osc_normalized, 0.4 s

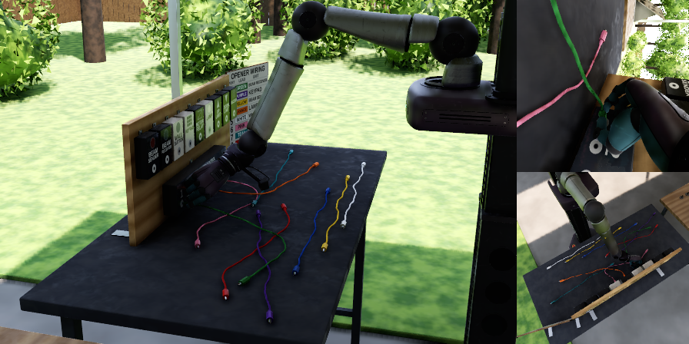R 692 168 42, 76 2 -65, -3 100 0, 2, tips 18 35 106, 18 58 107, 7 45 63, -10 43 55, -22 42 51. Base. Camera 82 1642 645, 26 -92 -31, -96 -27 0

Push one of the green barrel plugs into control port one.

[0.034, -0.003, 0.001, 0.000, 0.000, 0.000, 1.00, 0.002, 0.024, -0.024, 0.005, -0.020, -0.015, 0.000, 0.000, 0.000, 0.000, 0.000, 0.000, 0.000, 0.000, 0.000, 0.000, 0.000, 0.000]
